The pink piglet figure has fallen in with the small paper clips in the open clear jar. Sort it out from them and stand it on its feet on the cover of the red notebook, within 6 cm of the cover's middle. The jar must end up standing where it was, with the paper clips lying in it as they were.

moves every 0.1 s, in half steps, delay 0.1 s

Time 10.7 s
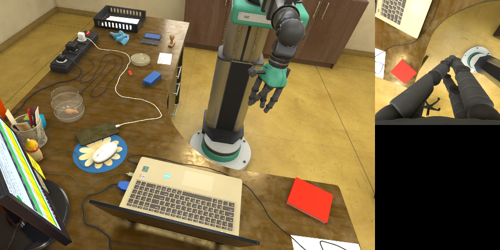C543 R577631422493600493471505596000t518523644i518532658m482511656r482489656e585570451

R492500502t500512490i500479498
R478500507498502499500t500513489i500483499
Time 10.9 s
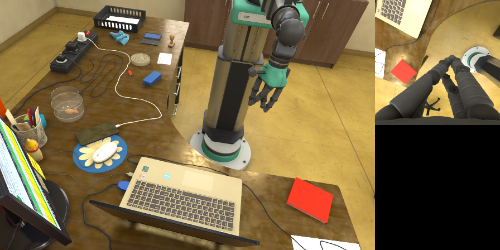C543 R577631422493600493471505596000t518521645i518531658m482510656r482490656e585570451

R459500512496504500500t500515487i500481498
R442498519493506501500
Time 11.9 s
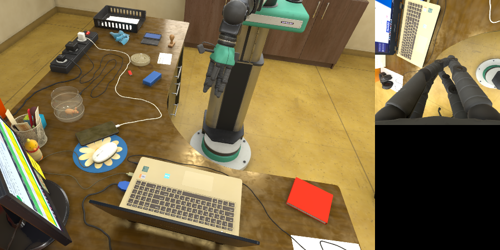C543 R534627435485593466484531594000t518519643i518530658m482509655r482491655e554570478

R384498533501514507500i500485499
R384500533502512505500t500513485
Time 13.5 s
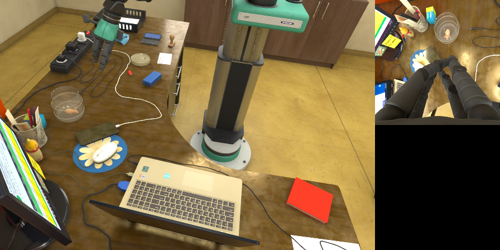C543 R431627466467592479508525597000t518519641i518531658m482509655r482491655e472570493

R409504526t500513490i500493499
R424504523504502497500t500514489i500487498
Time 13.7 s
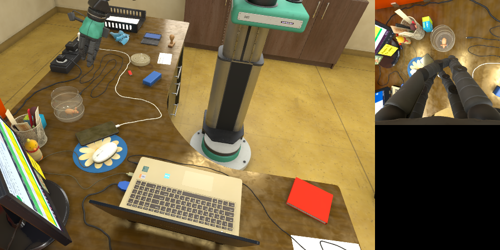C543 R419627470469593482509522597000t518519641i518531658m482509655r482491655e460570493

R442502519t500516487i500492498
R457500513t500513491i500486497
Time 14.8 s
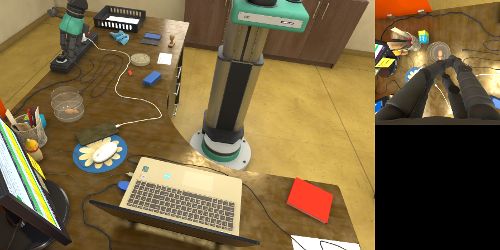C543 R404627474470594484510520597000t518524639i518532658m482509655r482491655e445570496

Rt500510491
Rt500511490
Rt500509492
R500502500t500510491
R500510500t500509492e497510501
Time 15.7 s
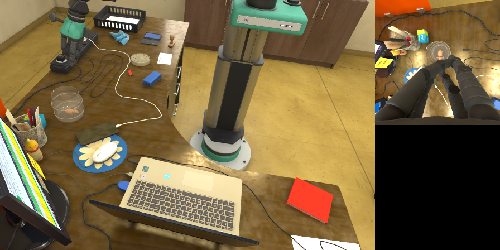C543 R404632474470594484510520597000t518523639i518531657m482509655r482491655e445575495

R500556500t500511491e493544496
R500554500t500511491e496542498
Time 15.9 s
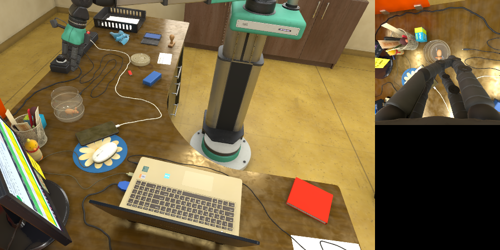C543 R404638474471594485511519598000t518523638i518531657m482509655r482491655e444580495

R500554500i500487498e496542498
R500554500e496542498
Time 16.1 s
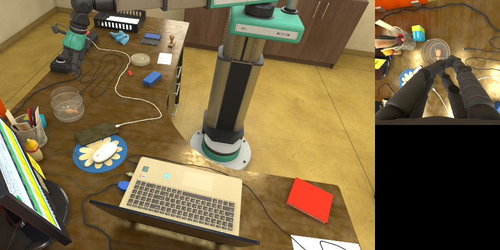C543 R404643474471594485511519598000t518523639i518531657m482509655r482491655e444585495

R500554500t500508493e498544499
R500548500t500509492i500486499e500542500
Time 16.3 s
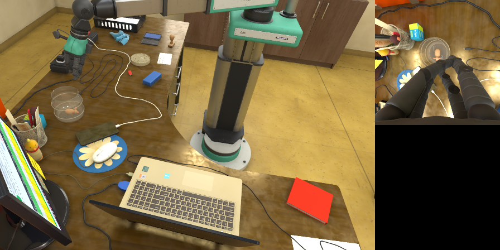C543 R404648474471594485511519598000t518524638i518531657m482509655r482491655e444590495

R500536500t500508492i500483498e504538502
Rt500509491i500486500
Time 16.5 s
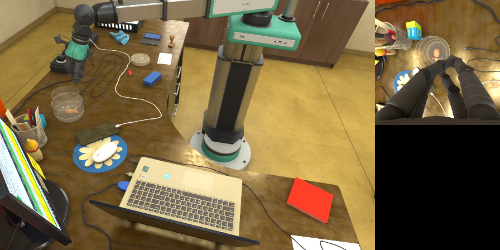C543 R404653474470594484510519598000t518524638i518531657m482509655r482491655e444595495

R500502500i500483499
Rt500508492i500486500
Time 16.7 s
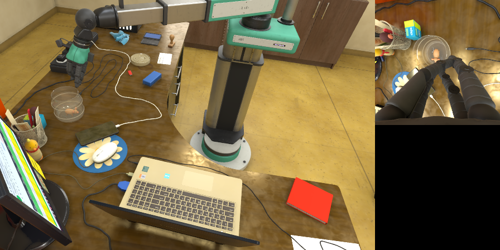C543 R404655474470594484510520597000t518524638i518531657m482509655r482491655e445597496

hold
Rt500510491i500486499
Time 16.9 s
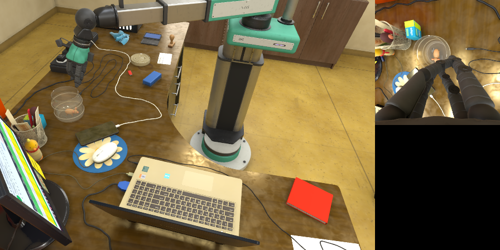C543 R404655474470594484510520597000t518523638i518532657m482509655r482491655e445597495

R496502498501500498500i500486499
R476508485510502490500t500511491i500487498
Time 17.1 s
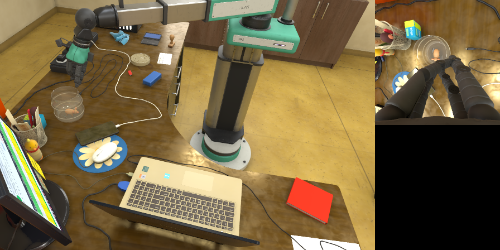C543 R404655474470594484510520597000t518523639i518532658m482509655r482491655e445597495

R453514470519504481500t500509493i500486498
R440516463524504477500t500510492
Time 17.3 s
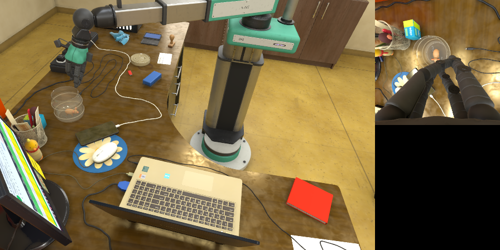C543 R402655473473595487511517598000t518523638i518532657m482509655r482491655e441597492

R445510468521504477500i500485498
R467504482514504487500t500508493i500486499
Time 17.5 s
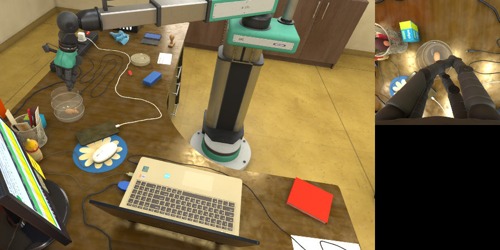C543 R396657469481598496514507599000t518524638i518531657m482509655r482491655e430597484

Rt500509491i500483498
R502498501t500508492i500486499
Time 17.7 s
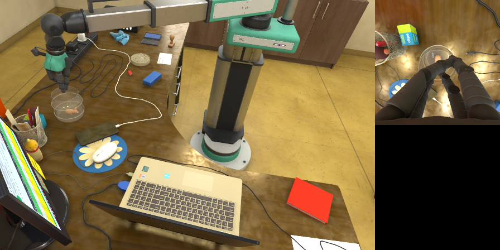C543 R392658467487599502516500599000t518524638i518531657m482509655r482491655e422597478

Rt500511489i500483499
Rt500508492i500486500
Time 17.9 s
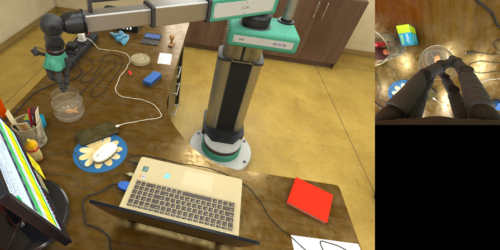C543 R392658467487599502516500599000t518524638i518531657m482509655r482491655e422597478

Ri500484499
Rt500509492i500485499
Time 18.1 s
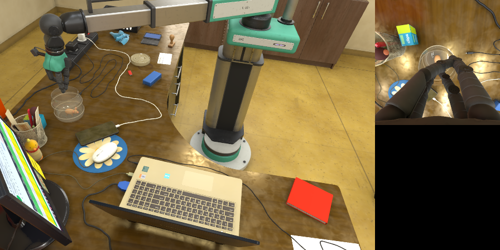C543 R392658467487599502516500599000t518524638i518533657m482509655r482491655e422597478

Ri500485498
Rt500508493
hold
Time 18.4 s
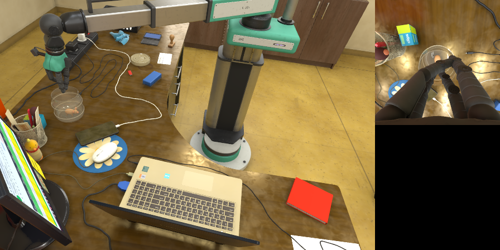C543 R392658467487599502516500599000t518524638i518532657m482509655r482491655e422597478

Rt500509493i500484498
Ri500486498
Rt500497499i500485499m500502500r500498500
Rt500494500i500483499
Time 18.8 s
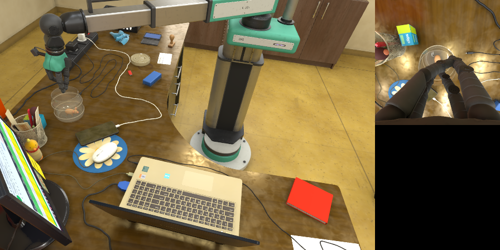C543 R392658467486599502516500599000t518525638i518531657m482509655r482491655e422597478

Ri500483499
Rt500495500i500485499
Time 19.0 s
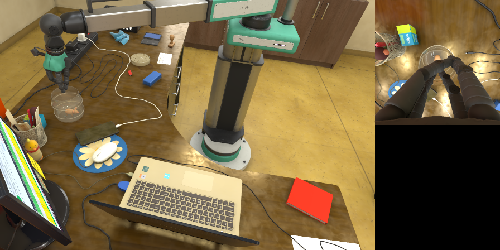C543 R392658467486599502516500599000t518520639i518527657m482510655r482490655e422597478

Rt500496499m500502500r500498500
Rt500496501i500488498
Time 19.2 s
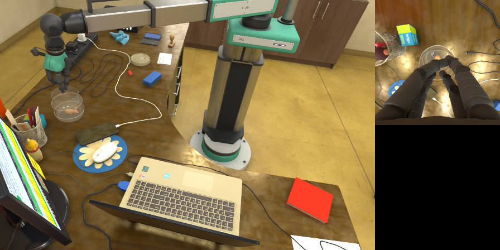C543 R392658467486599502516500599000t518515640i518524657m482511655r482489655e422597478

Rt500500499i500489498
Rt500502498m500502500r500498500
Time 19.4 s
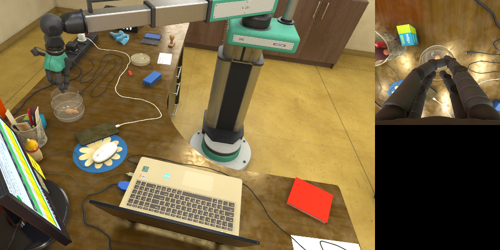C543 R392658467486599502516500599000t518512640i518520657m482512655r482488655e422597478

Rt500503498
Rt500504498i500491499
Rt500504497m500502500r500498500
hold
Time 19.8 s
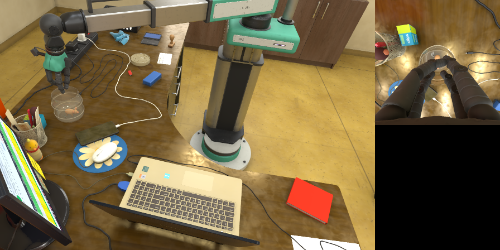C543 R392658467486599502516500599000t518511640i518520657m482514655r482486655e422597478

Rt500504498i500489498
R500504500t500505497m500502500r500498500
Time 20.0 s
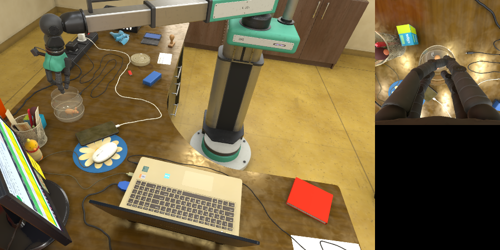C543 R392658467486599502516500599000t518511640i518520657m482515655r482485655e422597478

R500516500e499514502
R500530500t500505497e499530502
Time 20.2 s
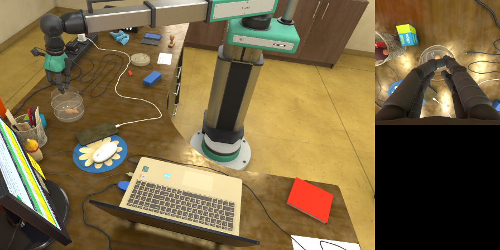C543 R392659467486599502516500599000t518511640i518520657m482516655r482484655e422597478

R500544500m500502500r500498500e497538501
R500554500e497544501
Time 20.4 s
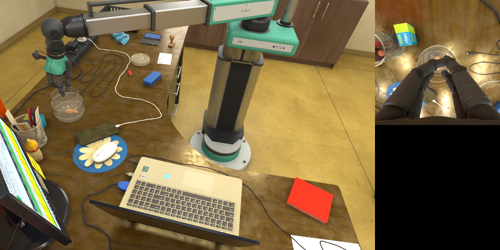C543 R392662467487599502516500599000t518512640i518520657m482516655r482484655e422600478

R500558500e497544501
R500558500m500502500r500498500e497544501
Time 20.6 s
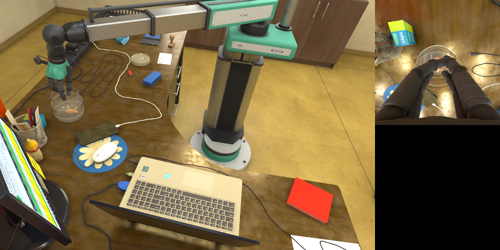C543 R392668467487599502516500599000t518512640i518520657m482517655r482483655e422605478

R500556500e499544502
R500554500t500505497e499542502
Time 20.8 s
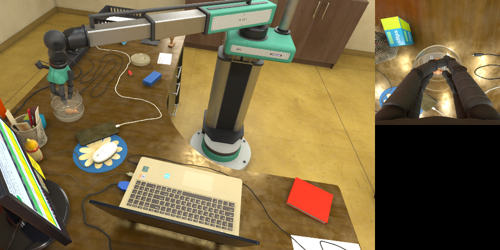C543 R392673467487599502516500599000t518512640i518520657m482518655r482482655e421610478

R500552500m500502500r500498500e500542500
R500542500e502542501
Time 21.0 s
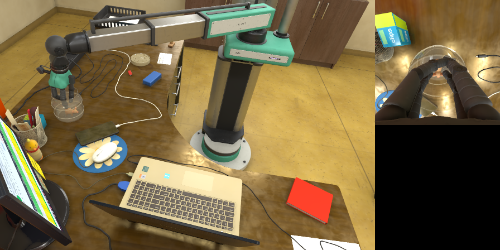C543 R392678467487599502516500599000t518512640i518520657m482519655r482481655e421615478

R500526500t500503498e502526501
Rm500502500r500498500
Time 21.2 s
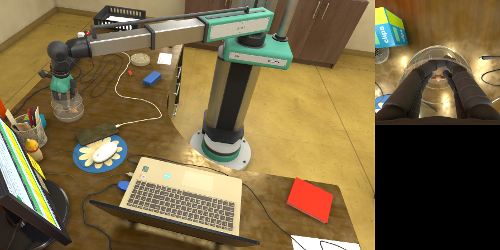C543 R392682467487599502516500599000t518512640i518520657m482520655r482480655e422620478

hold
Rt500503498
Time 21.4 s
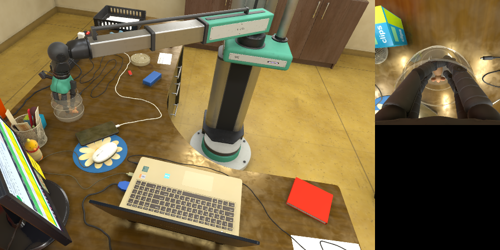C543 R392682467486599502516500599000t518512640i518520657m482521655r482480655e422621478

Rm500502500
hold
R500504500m500501500r500498500
R500514500e500514500
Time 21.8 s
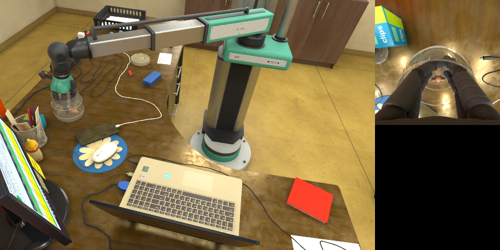C543 R392682467487599502516500599000t518512640i518520657m482521655r482480655e422621478

R500522500r500499500e500522500
R500520500t500504498m500501500e500520500
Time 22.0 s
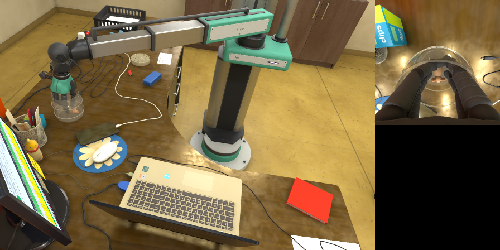C543 R392683467487599502516500599000t518512640i518520657m482522655r482479655e422622478

hold
hold
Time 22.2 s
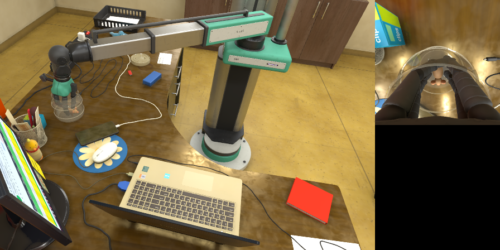C543 R392686467487599502516500599000t518512640i518520657m482522655r482478655e422625478

hold
hold
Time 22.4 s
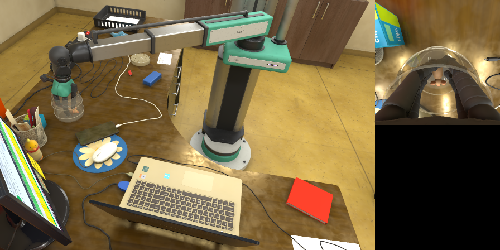C543 R392686467487599502516500599000t518512640i518520657m482523655r482478655e422625478

Rt500509498i500494499m500493500r500507500
Rt500524493m500489500r500510500
Rt500526490i500494500
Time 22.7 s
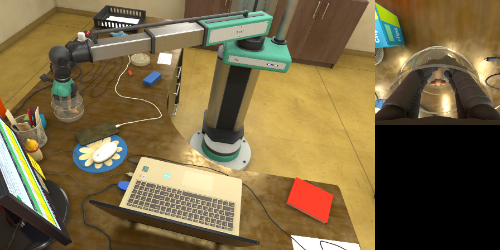C543 R392686467487599502516500599000t518513641i518521657m482522655r482479655e422625478

Rt500523487i500488499r500507500
Rt500515488m500492500
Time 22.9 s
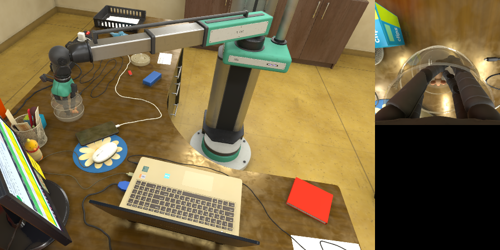C543 R392686467486599502516500599000t518524642i518533658m482518656r482483656e422625478

Rt500514487i500481499r500507499
Rt500501497i500475498m500486498r500512498
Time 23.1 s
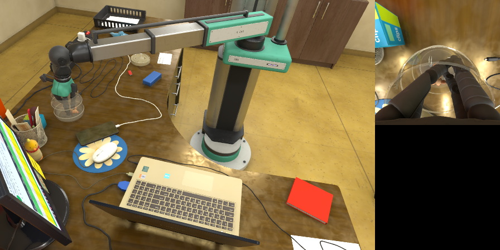C543 R392686467487599502516500599000t518526641i518536658m482518657r482483657e422625478

Rt500495501m500491498r500508499
Ri500475498
